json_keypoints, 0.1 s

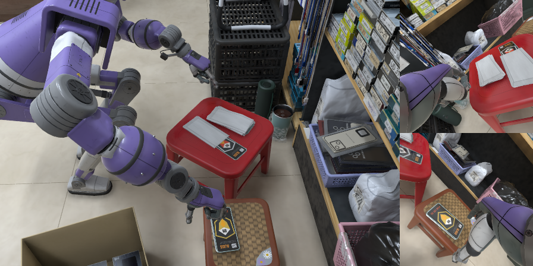R 475 -495 390, -5 -13 -99, 98 18 -8, 57, tips 15 -2 124, 15 96 125, 6 43 75, -10 40 66. L 491 118 380, 16 -7 -98, -91 38 -17, 0, tips 32 -78 95, 29 -110 121, 5 -40 64, -10 -38 58. Camera 441 -1023 1265, 2 70 -71, 100 -4 -1
{"right": {"points": [481.5, -479.1, 509.1, 437.4, -501.8, 393.2, 512.8, -487.8, 387.3], "thumb": [15.2, -2.2, 124.2], "index": [14.7, 96.2, 125.2], "middle": [6.5, 43.3, 74.6], "ring": [-10.1, 40.3, 65.9]}, "left": {"points": [471.8, 126.7, 498.6, 482.0, 122.1, 378.7, 500.1, 114.5, 382.2], "thumb": [32.3, -78.5, 94.9], "index": [28.6, -110.3, 121.4], "middle": [5.5, -40.5, 64.1], "ring": [-10.3, -37.5, 58.4]}}

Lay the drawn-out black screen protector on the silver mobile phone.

{"done": true}
